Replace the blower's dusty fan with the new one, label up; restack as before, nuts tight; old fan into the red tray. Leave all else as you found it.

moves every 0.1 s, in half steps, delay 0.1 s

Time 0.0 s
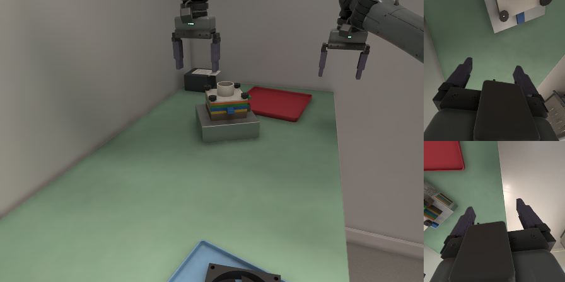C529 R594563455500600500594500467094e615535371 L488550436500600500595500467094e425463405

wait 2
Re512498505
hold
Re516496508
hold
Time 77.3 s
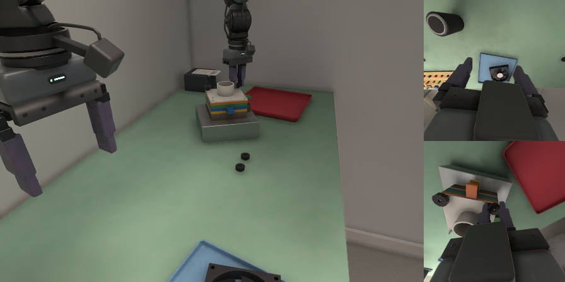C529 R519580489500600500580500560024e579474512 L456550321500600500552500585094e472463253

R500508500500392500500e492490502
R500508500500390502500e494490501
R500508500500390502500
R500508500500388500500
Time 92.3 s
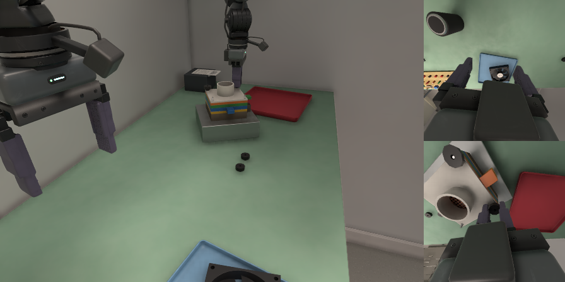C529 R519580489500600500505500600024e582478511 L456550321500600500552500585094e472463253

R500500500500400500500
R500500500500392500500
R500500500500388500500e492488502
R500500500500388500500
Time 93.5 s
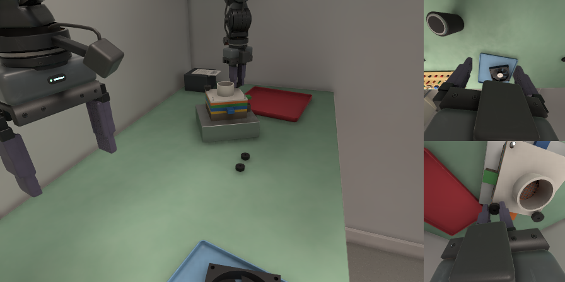C529 R519580489500600500432500427024e577471512 L456550320500600500552500585094e472463253

R500500500500388502500
R500500500500388502500
R500500500500388502500
R500500500500390502500e490484500
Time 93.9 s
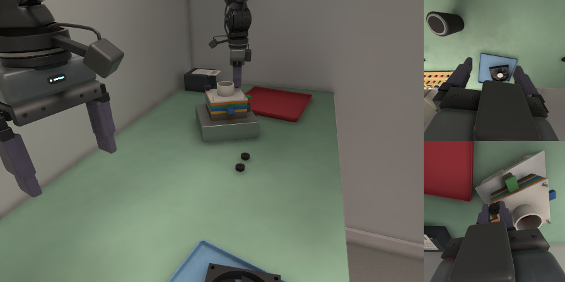C529 R519580489500600500511500401024e576469512 L456550321500600500552500585094e472463253

R500500500500390502500
R500500498499388502500
R500500498498388500500
R500500498500388500500
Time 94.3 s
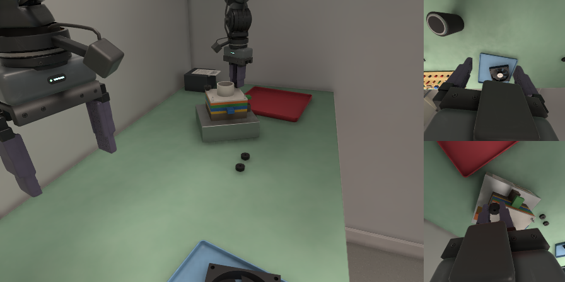C529 R519580489500600500582500443024e574466512 L456550321500600500552500585094e472463253

R500500498500414500500e494486501
R500500498498460500500
hold
hold
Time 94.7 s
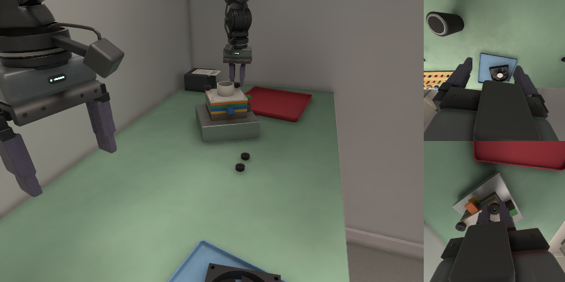C529 R519580489500600500598500479024e573464512 L456550321500600500552500585094e472463253

R500500498500500500510
R500500498500500500507
hold
hold
R500500502500508500500
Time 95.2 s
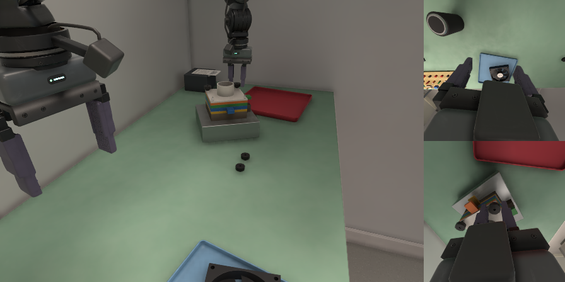C529 R519580489500600500598500479031e572464512 L456550320500600500552500585094e472463253

R500500502500550500500
R500500500500592500500
R500500500500610500500e508512500
R500500500500612500500
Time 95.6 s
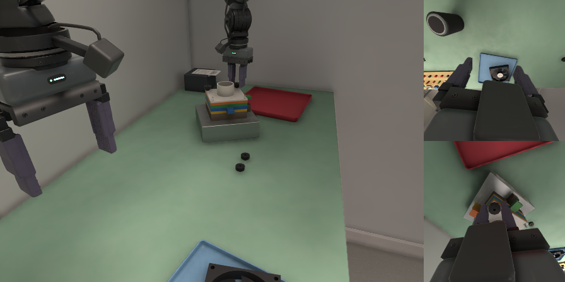C529 R519580489500600500570500428031e574466512 L456550320500600500552500585094e472463253

R500498500500612500500
R500500500500614500500
R500500502500614500500e508508500
R500500500500614500500
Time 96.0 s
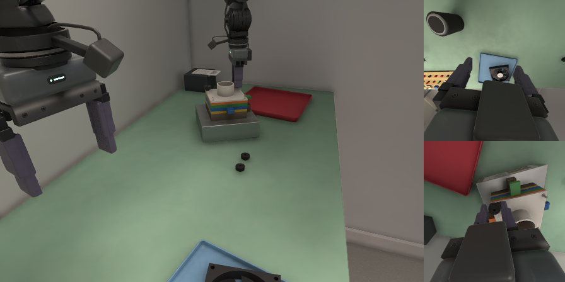C529 R519579489500600500490500400031e576469512 L456550320500600500552500585094e472463253

R500500500500614500500
R500502500500612500500
R500500500500612500500e506510499
R500500500500614500500
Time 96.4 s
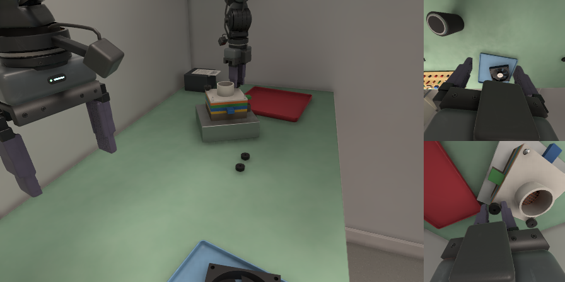C529 R519579489500600500417500444031e578472512 L456550321500600500552500585094e472463253

R500500500500614500500
R500500500500614500500e504506499
R500500500500614500500
R500500500500612500500
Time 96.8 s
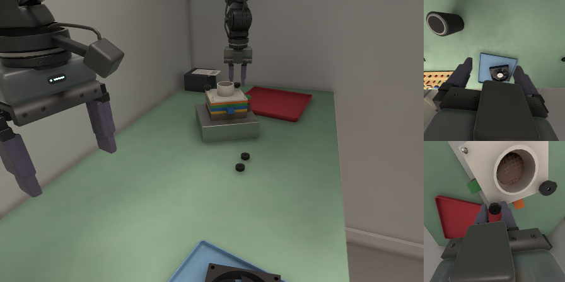C529 R519579489500600500404500527031e579474512 L456550321500600500552500585094e472463253

R502500500500612500500
R500500500500606500500
R498500500500566500500
hold
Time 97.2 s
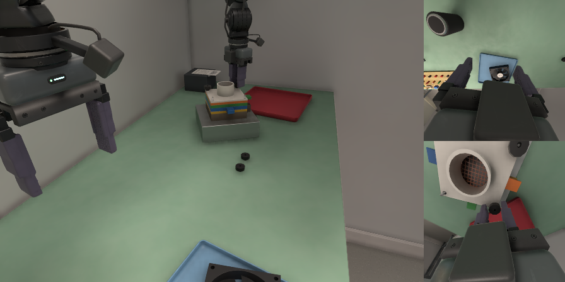C529 R519579489500600500446500584031e581477511 L456550320500600500552500585094e472463253

hold
R500500500498500500500
hold
hold
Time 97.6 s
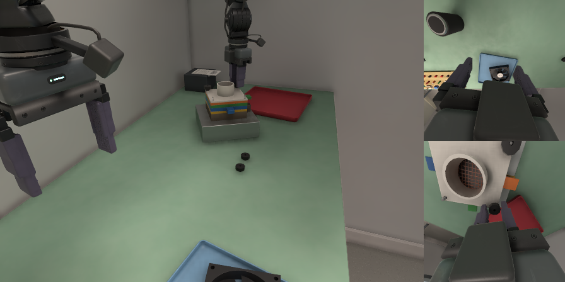C529 R519579489499600499446500584031e581476511 L456550321500600500552500585094e472463253

R500500500500500500469
hold
hold
hold
R500500500
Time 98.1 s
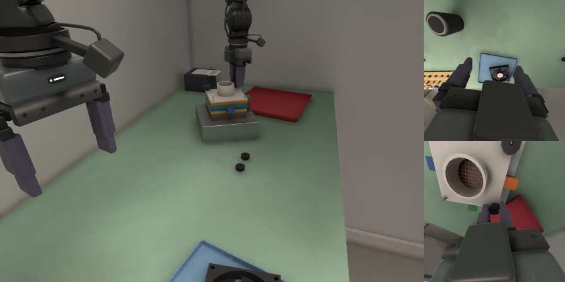C529 R519579489499600499446500584024e581476511 L456550320500600500552500585094e472463253

hold
R500500500502492500500
R500500500502452500500e492490502
R500500500502410500500
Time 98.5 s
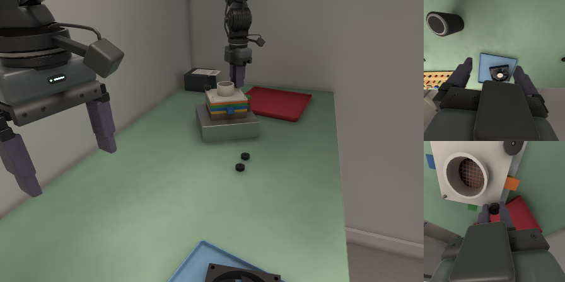C529 R519579489500600499433500575024e581476511 L456550321500600500552500585094e472463253

R500500500502392500500
R500500500502390500500
R500500500500390502500e492486502
R500500500500388502500
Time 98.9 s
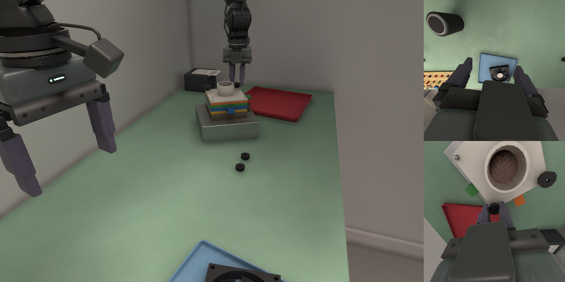C529 R519579489500600499400500501024e579473512 L456550321500600500552500585094e472463253

R500500500500388502500
R500500500500388502500
R500500500500388502500e494488501
R500500500500390502500
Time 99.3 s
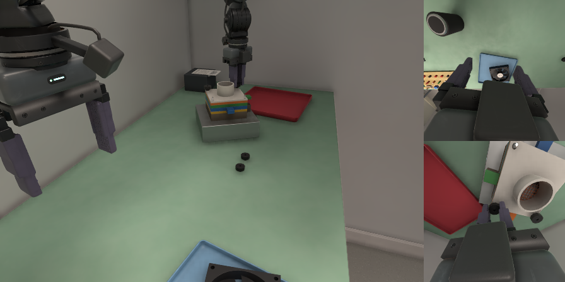C529 R519579489501600500435500424024e577471512 L456550320500600500552500585094e472463253

R500500500499390502500
R500500500499388502500e496488501
R500500500499388502500
R500500500499390502500
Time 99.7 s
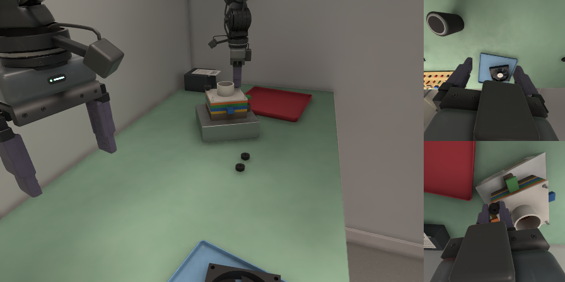C529 R519579489500600501514501401024e575468512 L456550320500600500552500585094e472463253

R500500498498390500500e494486501
R500500498498388500500
R500500498498388500500
R500500498498396500500e492486500
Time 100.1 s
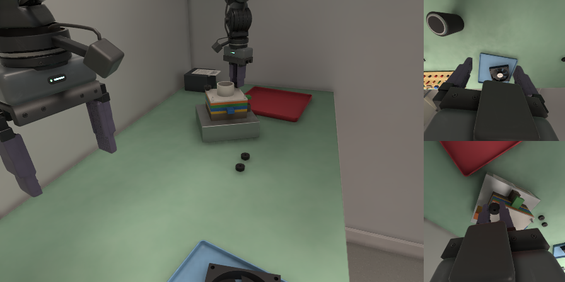C529 R519579489500600500589501454024e574466512 L456550321500600500552500585094e472463253

R500498498498436500500
R500496500
R500496500
R500498500500500500500
